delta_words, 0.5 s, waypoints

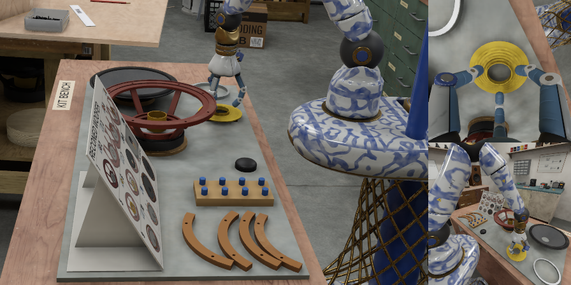R 75 741 1825, 0 100 0, 50 0 -87, 64, tips 0 -40 146, 34 20 146, -35 20 146. Base. Camera 796, 3 43 90, 100 -7 0

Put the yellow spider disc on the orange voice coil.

R left 1 down 20 near 1 tipnear 1 cw 1 tipright 1 open 1t500500500i500500500m500500500 B500500500
